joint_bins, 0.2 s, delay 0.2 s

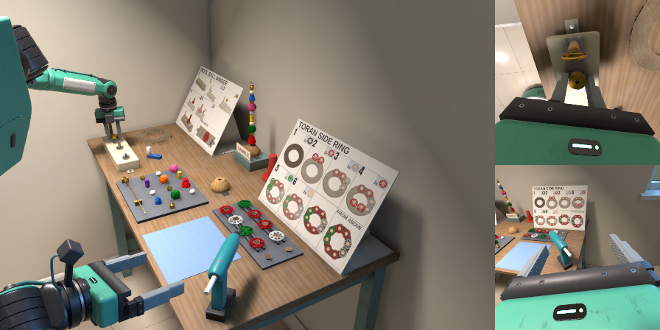R joints -9 24 -6 130 -118 43 -41, 492 -144 266, 68 71 -19, 73 -67 13, 110. L joints -65 46 55 68 78 -67 -130, -8 864 62, 0 5 -100, 95 31 2, 32. Torso joints 750. Base. Camera 693 -655 742, -8 88 -46, 100 9 0

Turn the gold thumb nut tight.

128 128 128 128 128 128 128 255 157 115 149 127 93 101 185 98 128 128 128 128
